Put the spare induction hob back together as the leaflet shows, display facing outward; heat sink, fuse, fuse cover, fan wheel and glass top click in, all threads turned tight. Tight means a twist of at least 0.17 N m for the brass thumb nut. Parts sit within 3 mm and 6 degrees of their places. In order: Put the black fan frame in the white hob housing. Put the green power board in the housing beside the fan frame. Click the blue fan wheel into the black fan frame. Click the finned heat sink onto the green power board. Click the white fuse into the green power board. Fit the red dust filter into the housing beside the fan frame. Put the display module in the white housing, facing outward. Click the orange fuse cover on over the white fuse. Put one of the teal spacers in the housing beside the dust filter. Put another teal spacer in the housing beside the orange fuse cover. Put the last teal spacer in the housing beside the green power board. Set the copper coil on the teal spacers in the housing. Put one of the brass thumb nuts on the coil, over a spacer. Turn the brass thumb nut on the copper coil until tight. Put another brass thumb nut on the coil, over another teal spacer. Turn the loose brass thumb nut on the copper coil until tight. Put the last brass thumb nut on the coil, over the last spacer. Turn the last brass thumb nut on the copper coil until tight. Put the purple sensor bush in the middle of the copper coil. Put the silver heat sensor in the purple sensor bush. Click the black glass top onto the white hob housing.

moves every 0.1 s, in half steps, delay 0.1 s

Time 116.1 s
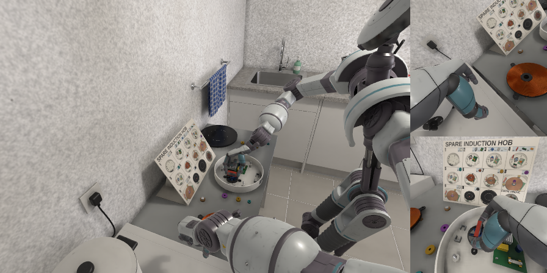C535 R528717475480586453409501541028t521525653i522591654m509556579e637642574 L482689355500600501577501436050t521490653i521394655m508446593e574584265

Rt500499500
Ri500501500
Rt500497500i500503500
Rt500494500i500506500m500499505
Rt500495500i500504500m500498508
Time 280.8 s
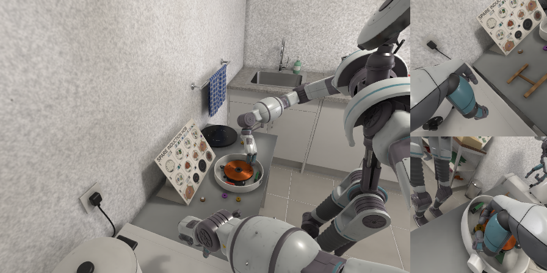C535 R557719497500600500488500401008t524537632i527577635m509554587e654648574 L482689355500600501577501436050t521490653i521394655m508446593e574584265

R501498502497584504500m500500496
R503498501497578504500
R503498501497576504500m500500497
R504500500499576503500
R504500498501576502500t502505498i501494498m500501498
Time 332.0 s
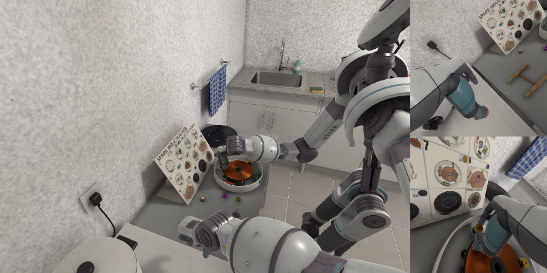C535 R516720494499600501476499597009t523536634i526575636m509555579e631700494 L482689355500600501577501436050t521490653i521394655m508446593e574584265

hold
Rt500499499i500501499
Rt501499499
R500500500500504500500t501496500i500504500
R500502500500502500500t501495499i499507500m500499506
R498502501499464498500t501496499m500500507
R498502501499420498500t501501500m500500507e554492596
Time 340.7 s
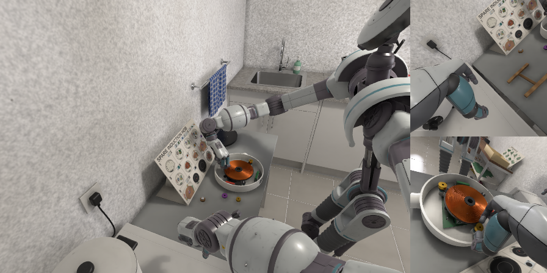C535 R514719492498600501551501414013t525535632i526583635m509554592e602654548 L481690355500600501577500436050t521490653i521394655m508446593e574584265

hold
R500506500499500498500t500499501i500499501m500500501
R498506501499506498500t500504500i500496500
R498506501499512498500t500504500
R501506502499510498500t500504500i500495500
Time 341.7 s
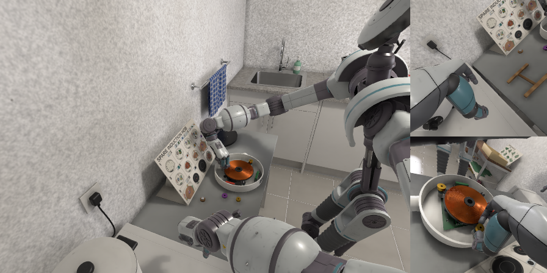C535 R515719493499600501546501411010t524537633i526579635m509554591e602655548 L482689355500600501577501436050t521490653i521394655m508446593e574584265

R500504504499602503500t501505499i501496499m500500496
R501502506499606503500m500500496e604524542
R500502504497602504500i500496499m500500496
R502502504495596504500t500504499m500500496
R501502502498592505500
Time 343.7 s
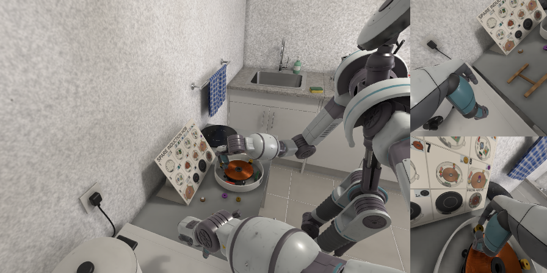C535 R516720494498600499475500597009t523537633i527576635m509556579e631698501 L481689355500600501577501436050t521490653i521394655m508446593e574584265

hold
hold
R498500501502500499500t501506498i500497499
Rt500502499i500499499
Rt500499500i501500500
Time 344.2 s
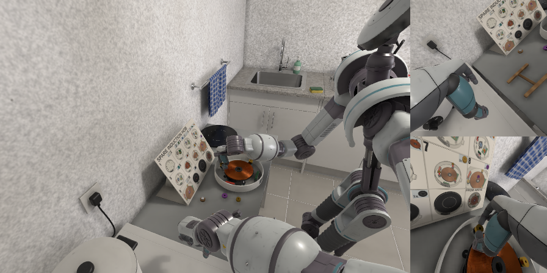C535 R516720494499600501476499597009t523537633i526576635m509556579e630698499 L482689355500600501577501436050t521490653i521394655m508446593e574584265

R499500503i500501500
Rt501499500
Ri499502500
R500502500500504500500t500498500i499503500
R500502500500500500500t500497499i500503500
R498502501499464498500t500497499e524494546
R498502501499420498500t500499500i500502500m500499503
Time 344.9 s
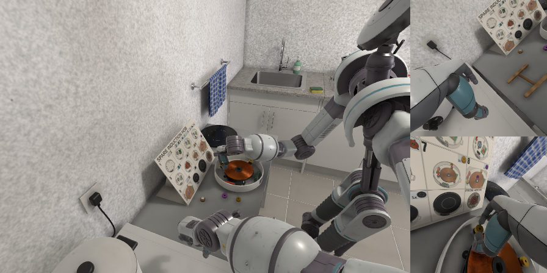C535 R516720494499600501478499597013t523534634i526579635m509556579e630698499 L482689355500600501577501436050t521490653i521394655m508446593e574584265

R499502503500396500500t501502500m500499507e565472629
R501502502500390500500m500498509
R499502503497390499500i499502501m500500507
R497502499497390499500e538432632
R496504500497390499500i500503501
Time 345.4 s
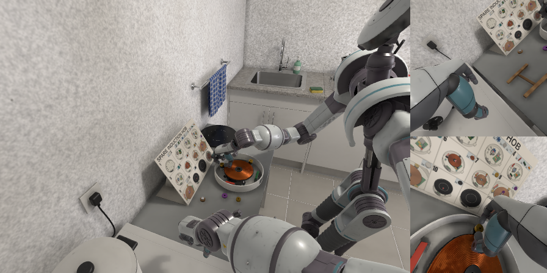C535 R516720494500600503412499548013t524534633i526581634m509554588e642690528 L482689355500600501577501436050t521490653i521394655m508446593e574584265

R497504499495392498500
R498504501494398496500
R498504501495404498500i499503502
R496504502496410497500
R498504501496412497500
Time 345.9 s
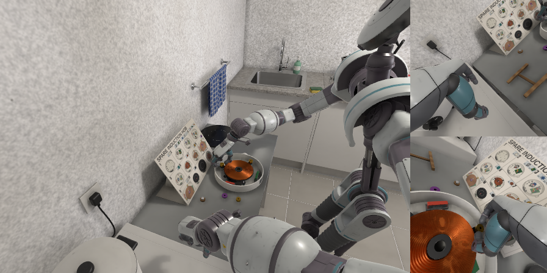C535 R515719494499600503406500467014t524534633i526583635m509554589e640670555 L482689355500600501577500436050t521490653i521394655m508446593e574584265

R497504499497412495500e440460513
R496500497498410496500i500499499m500500501
R498500496498406496500m500500502
R499500498498400496500i500498499m500500503
R500500496500394496500i500499500
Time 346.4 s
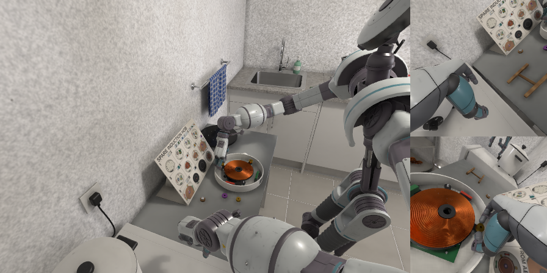C535 R514720494498600502465501406015t524534633i525584635m509554590e625659558 L482689355500600501577500436050t521490653i521394655m508446593e574584265

R499498494500390496500
R498500496502392495500
R499502498502424495500t498499501
R503504501502466495500t498499501
R505506502
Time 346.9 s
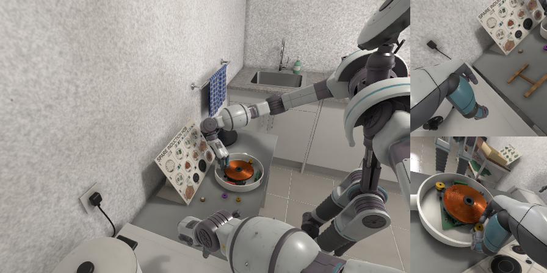C535 R514719492498600501549502413013t526535632i526582635m509554592e602653548 L481690355500600501577500436050t521490653i521394655m508446593e574584265

Rt498498501
Rt499500501i500500501
R498506501499504498500t500504501i500496501
R498506501499510498500t501504501
R498506501500510500500t501504500i501495500
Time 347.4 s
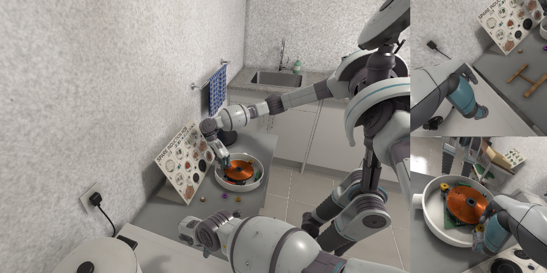C535 R515719493499600501551501414012t523535633i526581635m509554592e601653548 L482689355500600501577500436050t521490653i521394655m508446593e574584265

R500506500t501499499i500499499
Rt501501499i501498499m500500499
R500506500499502498500t501503498i501496498m500499496
R498504501500534500500
R499504503498574501500t500504499i500495499m500500496e569520534
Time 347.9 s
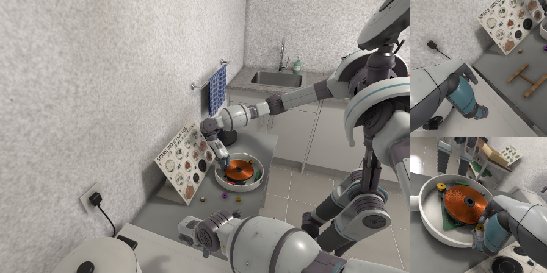C535 R515719492499600501547501412009t524537633i527578634m509554591e602654548 L482689355500600501577501436050t521490653i521394655m508446593e574584265

R501504506499600503500t500505499m500500496
R501502506497606504500m500500496
R500502504497602504500m500500496
R502502504497596504500
R501502502497592504500m500500496
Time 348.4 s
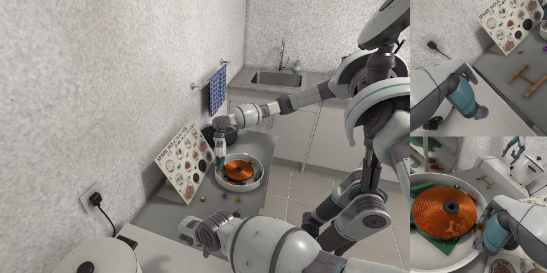C535 R514719493500600502478502402008t524538633i526578635m509554585e622659557 L482689355500600501577501436050t521490653i521394655m508446593e574584265

R501500502497588504500
R501500502498586505500
R503500501500586504500m500501498
R502500499500588504500
R500500500501594502500
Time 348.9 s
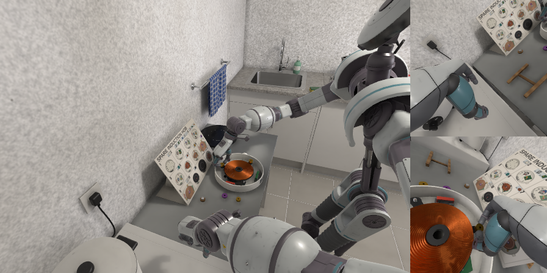C535 R515720494500600500411501453008t524537633i526577635m509554580e639667557 L482689355500600501577501436050t521490653i521394655m508446593e574584265

R501502502501600502500
R501502502501606502500t502506498i501495499m500501500e503582399
R502502499503608501500
R502502499504608500500
R502502499504608500500e451558371
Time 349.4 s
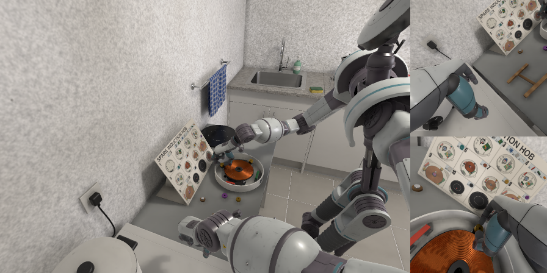C535 R515719495499600498408500538008t524537633i527576635m509556579e643686536 L482689355500600501577501436050t521490653i521394655m508446593e574584265

R501502497504608498500
R499502498504608498500
R499502498504582498500e440518400
R499502498505542497500
R498502501
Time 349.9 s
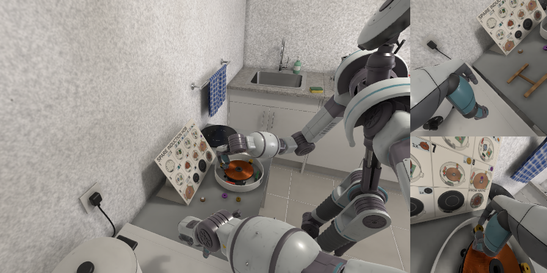C535 R516720494498600499471501596008t523537633i527576635m509556579e631697504 L482689355500600501577501436050t521490653i521394655m508446593e574584265

hold
hold
Rt501503499i500498499
R498500501t499500500i500501500
Rt500499500
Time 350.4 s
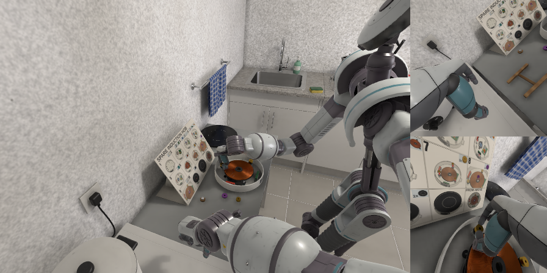C535 R516720494499600501476499597009t523537633i527576635m509556579e629697503 L482689355500600501577501436050t521490653i521394655m508446593e574584265

Ri500501500
Rt501499500i500501500
Rt501498500i500502500
R500500500500502500500t501496500i500503500
R500502500498506501500t501496500
R500502500500480500500t500498500i499503500m500500501
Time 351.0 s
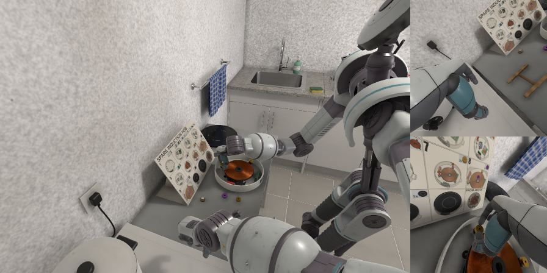C535 R516719494499600501477499597014t523533633i527579636m509556579e629697503 L482689355500600501577501436050t521490653i521394655m508446593e574584265

R498502501500436500500t500501500m500499507e543488577
R500500504502404499500t500503500m500500507
R500500504499392498500m500500507e563460634
R499502503497390499500i500501500m500499506
R498502501497390499500i500502500
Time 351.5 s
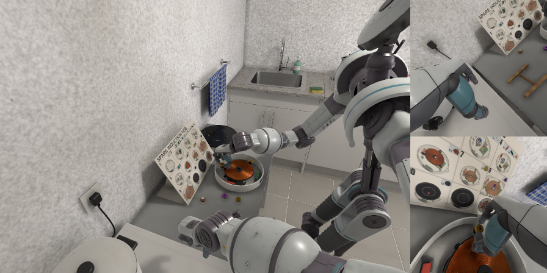C535 R516720494500600502429498570014t524534633i526581635m509555586e638692522 L482689355500600501577501436050t521490653i521394655m508446593e574584265

R497504499497390499500e531422627
R496504500495390498500
R496504502495396498500
R498504501495404498500i499502502
R497504499495410498500
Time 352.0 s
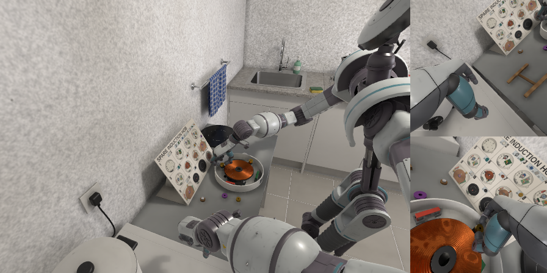C535 R515719494500600503402500482013t524534633i526582634m509554590e642673551 L482689355500600501577501436050t521490653i521394655m508446593e574584265

R497504499496414497500i500502501
R498504501496416497500e448456522
R497502499498414496500i500501500
R497500499498412496500i500499500m500500501
R496498497498408496500i500498499m500500502
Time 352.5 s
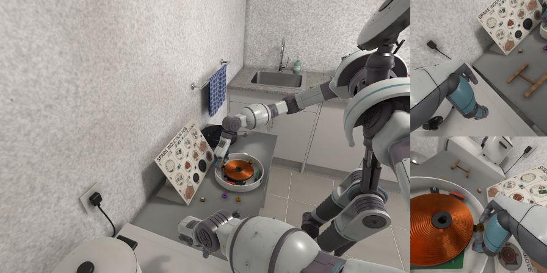C535 R515720494499600502442501418015t524534633i526584636m509554591e631659561 L482689355500600501577500436050t521490653i521394655m508446593e574584265

R500500496500400496500
R499500494500394496500
R500498496500392496500
R499502498502400495500
R499502498502436495500
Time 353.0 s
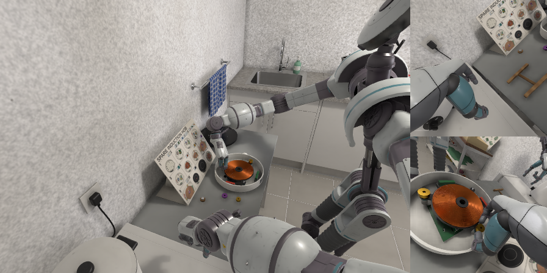C535 R515720493498600501526501404013t524535633i526582635m509554592e608654553 L482689355500600501577500436050t521490653i521394655m508446593e574584265

Rt499499500
Rt499498501
R501504502499498498500t499498501i500501501
Rt499498501
hold
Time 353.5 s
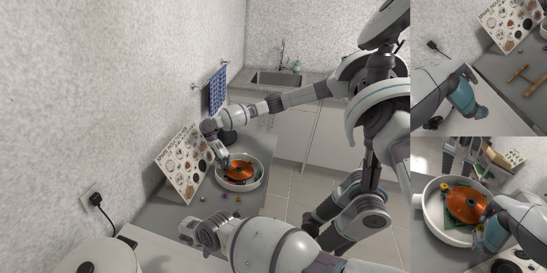C535 R515719492499600501552501414012t524535633i526582634m509554592e600652549 L482689355500600501577500436050t521490653i521394655m508446593e574584265

R498506501500502500500t500500501i500499501
R498506501500508500500t500503501i500496501
R498506501500512500500t500504500
Ri500495500
Rt500499499i500499499
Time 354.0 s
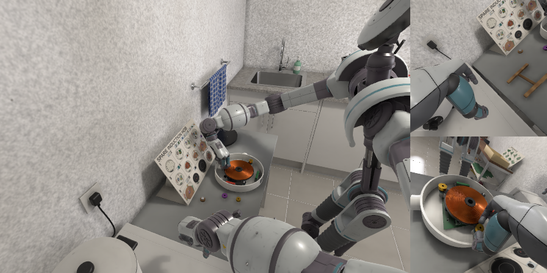C535 R515719492499600501548501412009t524537634i526579635m509554592e601652549 L482689355500600501577501436050t521490653i521394655m508446593e574584265

Rt500501499i500498499m500500498
R501504502500510500500t501504498i501496498m500499496
R499504503500546500500
R499504503498584501500t501505499i501495499m500500496e576518540
R500502504499602503500m500500496
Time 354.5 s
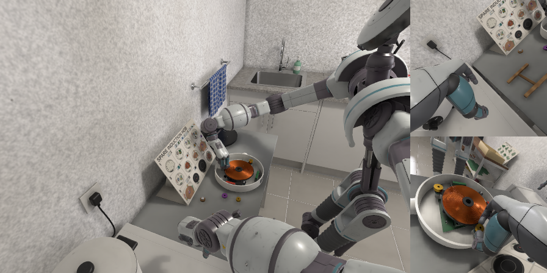C535 R515719492500600501536501407008t524537632i527578634m509553589e605653551 L481689355500600501577501436050t521490653i521394655m508446593e574584265

R501500506497604504500m500500496
R502502504497600504500m500500496
R502502504497594504500
R501500502498586505500m500500496
R501500502498582505500
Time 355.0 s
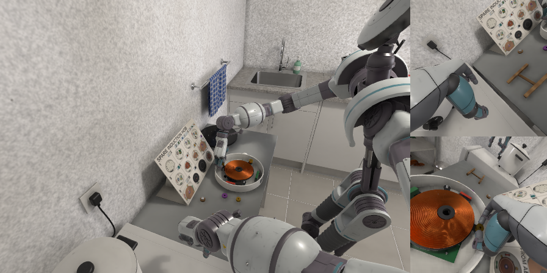C535 R514720493501600501451502413007t524538633i527578635m509554583e627658560 L482689355500600501577501436050t521490653i521394655m508446593e574584265

R503500501498582505500
R503500501499584503500m500502498
R503500501499584503500
R502500499502590504500
R501502502502598504500
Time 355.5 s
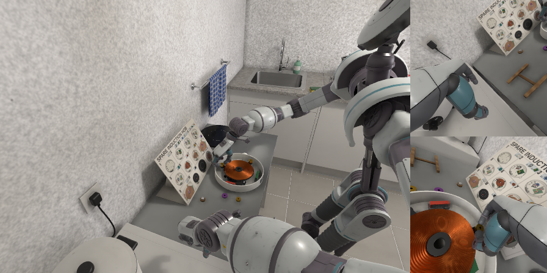C535 R515719494500600500405500468008t524538633i527577635m509555579e640667557 L482689355500600501577501436050t521490653i521394655m508446593e574584265

R503502501503606501500t501506498i500495498e502586400
R502502499503608501500
R502502499503608501500e466572379
R502502499504608500500
R500502500504608498500e437548370
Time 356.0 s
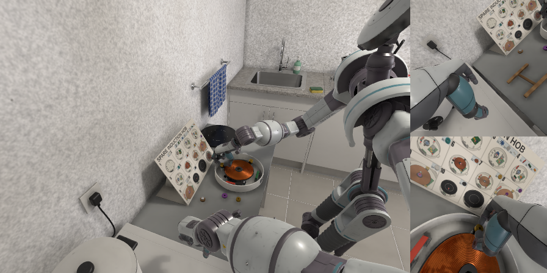C535 R516720494499600498417500555008t524538633i526576635m509556579e641687532 L482689355500600501577501436050t521490653i521394655m508446593e574584265

R499500498504608498500t501505499i500497499
R499502498504582498500
R499502498504540498500m500500502
hold
R499502503504502498500
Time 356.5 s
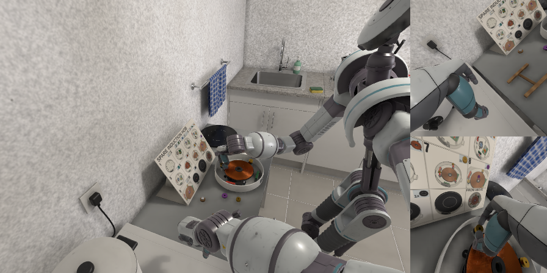C535 R516719494498600499475500597008t523537633i526576635m509556579e629696506 L482689355500600501577501436050t521490653i521394655m508446593e574584265

Rt502504498i500497499m500499502
Ri500498499m500499503
Rt501502500i500499500m500500501
Rt500500501i500501500m500501498
R499500503t500499500
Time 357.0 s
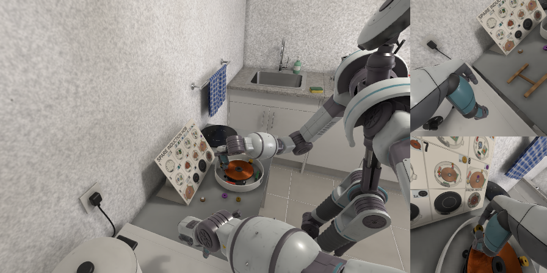C535 R516719494499600501476499597008t524537633i526576635m509555583e628696506 L482689355500600501577501436050t521490653i521394655m508446593e574584265

Ri500501500
Rt500499500i500501500
Rt500498500i500502500
R500502500500502500500t500496500i499504500
R500504500500506500500
R500502500500480500500m500500501e511494528
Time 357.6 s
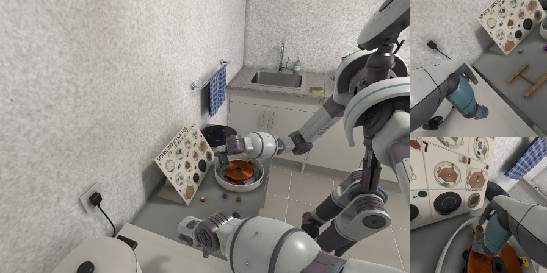C535 R516719494499600501477499597014t523533633i526579635m509556580e628696506 L482689355500600501577501436050t521490653i521394655m508446593e574584265

R498500501499436498500t501501500i500501500m500499506
R500500504501404497500t501502500i500501500m500500507e559470621
R500500504500392500500m500500507
R499502503498390501500m500500506
R497502499497388499500e545432629
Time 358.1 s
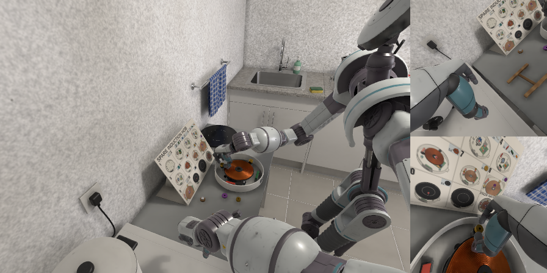C535 R516720494500600502429498570015t524533633i526581635m509555587e637690525 L482689355500600501577501436050t521490653i521394655m508446593e574584265

R496504497496390497500i500502501
R497504499495390498500
R497504499495396498500
R497504504495404498500
R498504501495410498500i499503502
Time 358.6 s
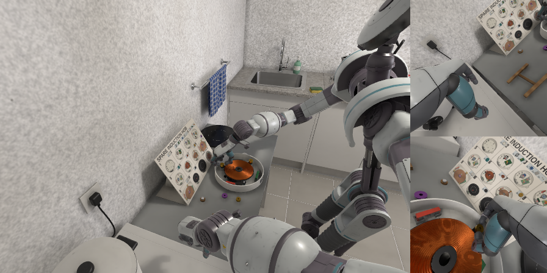C535 R515719494499600503402500482014t524534633i526581635m509555591e641671553 L482689355500600501577501436050t521490653i521394655m508446593e574584265

R498504501496414497500
R497504499496416497500
R497502499498414496500
R496500497498412496500i500499499
R498500496498408496500i500498499m500500501
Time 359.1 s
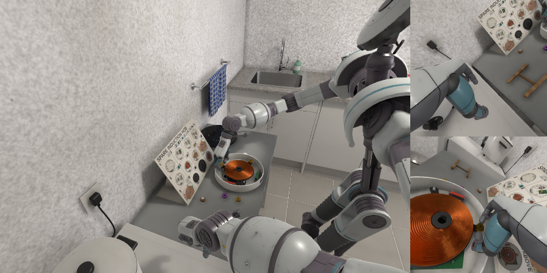C535 R515720494498600502442501418015t524534633i525584636m509555591e630657563 L482689355500600501577500436050t521490653i521394655m508446593e574584265

R498498496498400496500
R500500496500394496500
R499498494502392495500
R500502496502400495500
R499502498500436496500
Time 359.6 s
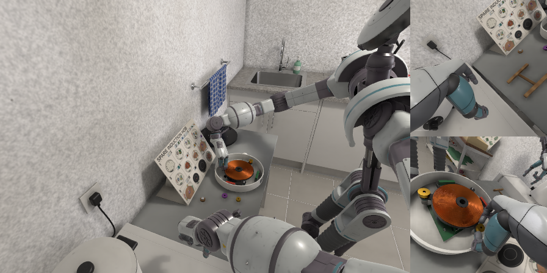C535 R515719493498600501526501403014t525534633i526582635m509555592e608652554 L482689355500600501577500436050t521490653i521394655m508446593e574584265

R504504500500474496500t498499500
R505506502501494497500
Rt498499501i500501500
Rt500501501i500498501m499500501
R498506501500508500500t501504501i501496501
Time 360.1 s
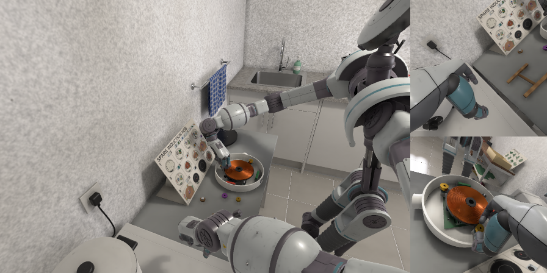C535 R515719492499600501552501415014t523534633i526582635m509555592e600650550 L482689355500600501577501436050t521490653i521394655m508446593e574584265

R498506501500512500500t501504500
Rt500504500i500495500
Rt500499499i499499499
R499506503500502500500t500501499i500498499m501500497
R499504503500510500500t501504498i501496498m501499496
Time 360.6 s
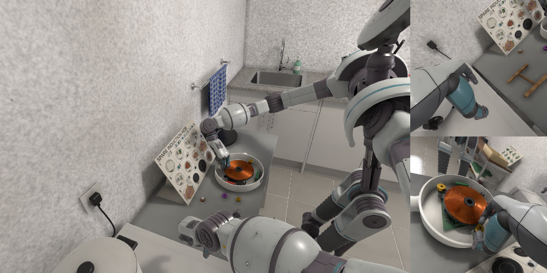C535 R515719492499600501548501412009t524537633i526578635m508555593e601651550 L482689355500600501577501436050t521490653i521394655m508446593e574584265

R499504503500546500500m500500496
R497504504498584501500t501504499i501495499m500500496e576516540
R500502504497602504500t501504499m500500496
R501500506497604504500m500500496
R502502504497600504500m500500496
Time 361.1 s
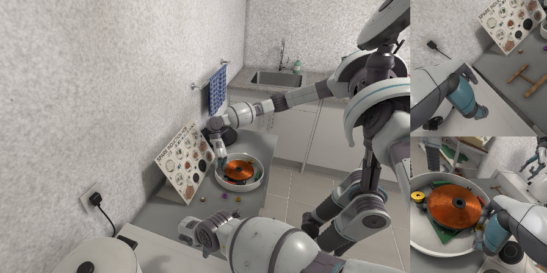C535 R514719493500600502501502400008t524538632i527578635m509555587e613653557 L482689355500600501577501436050t521490653i521394655m508446593e574584265

R500502504497594504500i500495498m500500496
R502500504498588505500
R502500504498584505500m500500497
R503500501498582505500
R501500502499582503500m500501498
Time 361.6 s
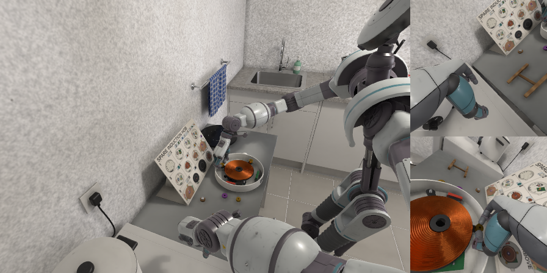C535 R515720494501600501427501431008t524538633i526577635m509555581e633658562 L482689355500600501577501436050t521490653i521394655m508446593e574584265

R503500501499584503500
R503500501500590504500
R503502501501598502500t501506498i501495498e520580424
R503502501503604501500
R502502499503608501500t501505499i501495499e483582393
